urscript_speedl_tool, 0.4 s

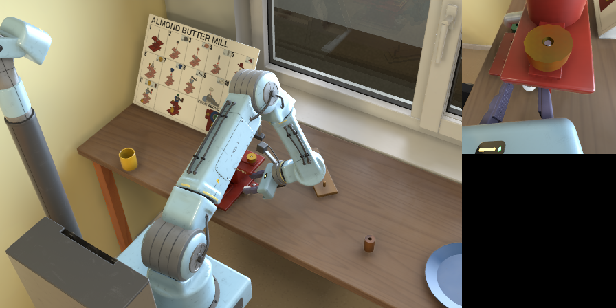R -24 1246 1222, -80 49 35, 34 -12 93, 44. Camera 1295, -5 68 73, 100 7 0

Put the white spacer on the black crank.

speedl(in_tool([0.006, -0.008, 0.012, -0.07, 0.02, 0.03]), a=5)
rq_move(97)
